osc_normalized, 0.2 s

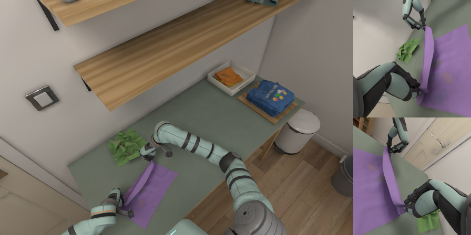R 553 -167 880, 0 0 -100, 50 87 0, 0, tips 12 29 104, 19 39 104, 3 38 104. L 479 31 856, 0 0 -100, -91 42 0, 0, tips 12 -25 104, 18 -37 104, 4 -38 105. Base. Camera 103 -44 1720, 52 -34 -78, -62 -78 -7

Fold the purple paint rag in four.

[-0.108, -0.048, -0.040, 0.001, -0.001, -0.013, 0.99, 0.000, 0.000, 0.000, 0.000, 0.000, 0.000, 0.000, 0.000, 0.000, -0.073, -0.040, -0.028, 0.000, 0.000, -0.023, 1.00, 0.000, 0.000, 0.000, 0.000, 0.000, 0.000, 0.000, 0.000, 0.000, 0.000, 0.000, 0.000]
